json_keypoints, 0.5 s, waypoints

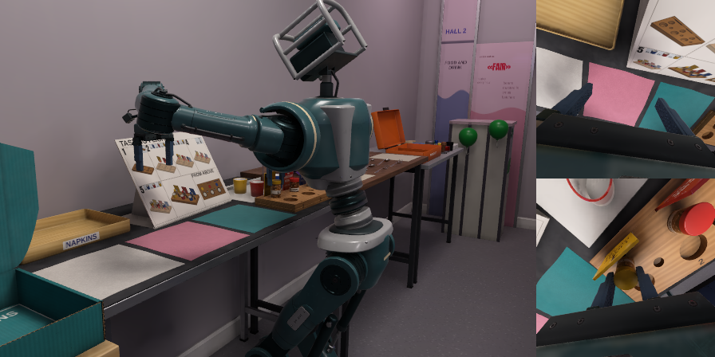R 306 -192 928, -1 0 -100, -55 -83 1, 37. L 452 268 1044, 0 0 -100, 0 -100 0, 110. Base. Camera -527 1252 1263, 51 -84 -19, -86 -52 0
{"right": {"points": [307.9, -191.6, 1047.6, 322.1, -168.3, 927.4, 290.7, -215.4, 927.8]}, "left": {"points": [451.6, 268.3, 1163.6, 451.6, 203.3, 1043.6, 451.6, 333.3, 1043.6]}, "base": [0.0, 0.0, 0.000]}

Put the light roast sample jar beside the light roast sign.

{"right": {"points": [308.0, -191.8, 1037.4, 321.2, -170.0, 917.2, 291.8, -214.0, 917.6]}, "base": [-0.2, -0.2, 0.000]}
